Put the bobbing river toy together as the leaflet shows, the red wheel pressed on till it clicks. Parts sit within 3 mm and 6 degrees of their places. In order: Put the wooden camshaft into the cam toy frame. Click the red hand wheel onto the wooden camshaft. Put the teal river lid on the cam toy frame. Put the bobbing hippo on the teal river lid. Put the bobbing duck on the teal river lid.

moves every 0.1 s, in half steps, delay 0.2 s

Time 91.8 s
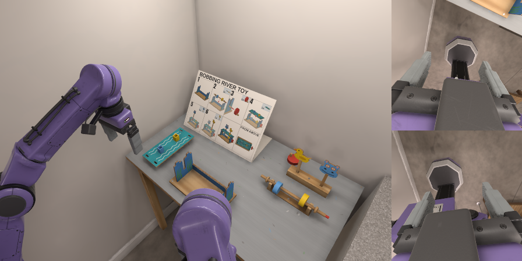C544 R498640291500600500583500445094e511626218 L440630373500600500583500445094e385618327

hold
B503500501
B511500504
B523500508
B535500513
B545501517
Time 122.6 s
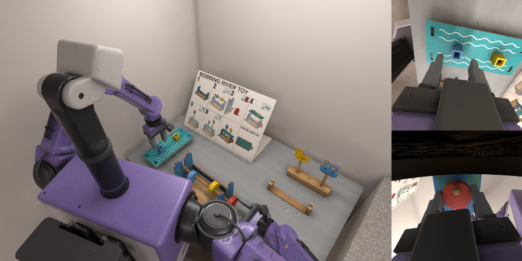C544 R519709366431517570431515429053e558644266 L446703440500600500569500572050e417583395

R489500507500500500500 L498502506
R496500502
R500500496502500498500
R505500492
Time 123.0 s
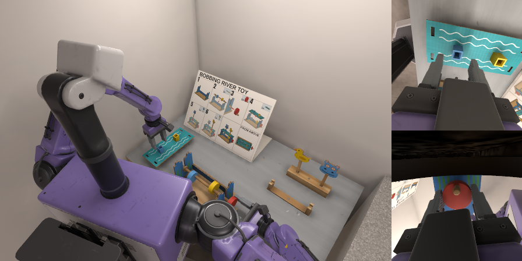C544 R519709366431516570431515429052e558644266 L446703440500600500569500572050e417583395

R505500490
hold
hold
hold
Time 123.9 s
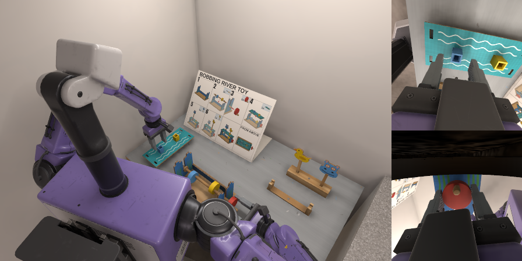C544 R520709366431516571431516429052e557644265 L446706440500600500569500572050e418584396

L498546500
L498528500
hold
hold
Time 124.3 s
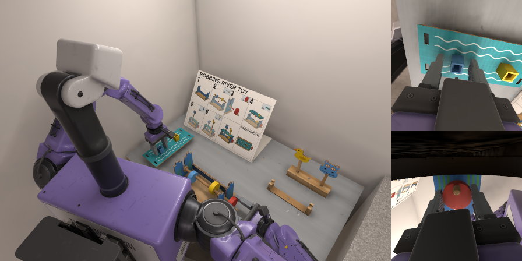C544 R520709366431516571431516429052e557644265 L446714440500600500569500572050e421589400

R500500498500500500520 L500500500500500500460
L500500500500500500460
L500500500500500500471
hold
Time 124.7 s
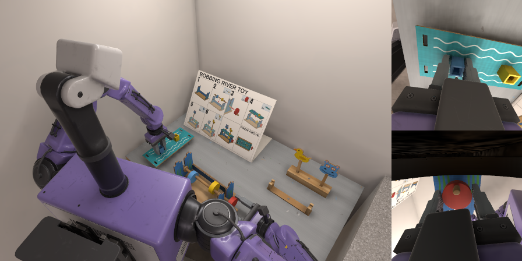C544 R520709366431516571431516429071e557644265 L446715440500600500569500572021e421590401

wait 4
R509494493 L502482500
R519490481 L502460498500502500500
R536482470502496498500 L506424494500508498500
R549474463504492494500 L511396487500516498500
R559466466511480487500 L517374479500534500500
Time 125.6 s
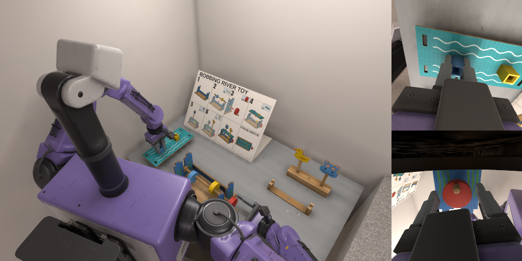C544 R521708365431516571431516429072e556643264 L446713440500600500569500572021e421589400

R564462474517470481464 L526366474500550500500
R565458489524458474500 L537372462500568500500
R566458501528448468500 L548390451500580500500e443462454
R568456509531442462500 L563418432500588500500
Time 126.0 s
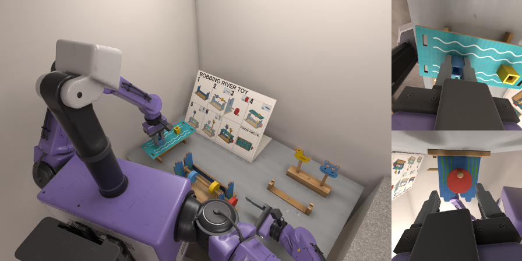C544 R529704360427517566438523425055e554640261 L448696438500600500579500562021e414580391

R569456513533440460500 L578446419500592500500
R569456513535438460500 L591470404500594500500
R571456513535438460500 L602488395498596500500
R571456513535438460500 L606498391498596500500
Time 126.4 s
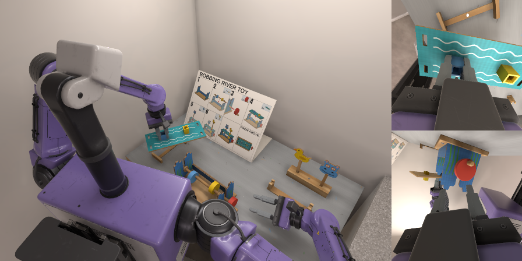C544 R539697360415523547466544417036e559641267 L456682429500600500597500523021e407575384

R573456513535438460500 L606504391498594500500
R573458515533438460500 L597514399500590500500e541520513
R575458515533436460500 L585522408500584498500e538528531
R575458515533436460500 L567530427498570498500e533530538
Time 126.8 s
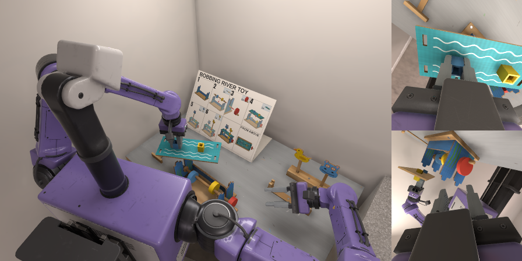C544 R550691362409535523504562422036e566643277 L472681413500600500596500473021e411576383

R577458515535436460500 L550532447498556498500e530528534
R577458517535438460500 L528524470498534498500
R579458518535438458500
R581458518535438458500 L505506492
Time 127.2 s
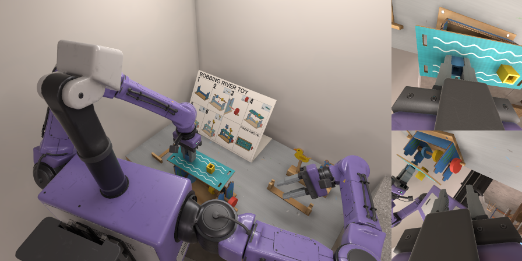C544 R562684364415552501541569441036e572642289 L484684401499600500577501437021e417580388

R581458520535438458500
R583460522533438460500
R582466526533436460500
R582474530533436458500
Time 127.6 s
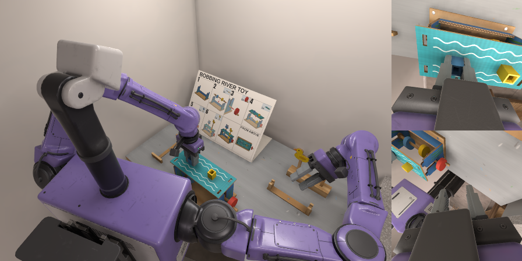C544 R574678366430570487570565472036e574640298 L485686399500600500572500431021e419581389

R582482534535436458500e503480540 L500498500
R581494540535438458500e503482536
R581502546535438458500e502488528
R581510550533438458500e502502524
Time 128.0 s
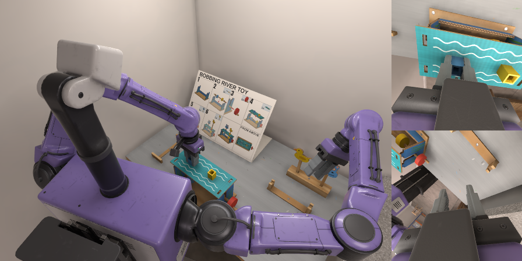C544 R587674370452586481586550509036e576637306 L485686399500600500572500431021e419581389

R580512554533438458500
R576514553533440460500
R571512551531444462500
R561510542526452468500
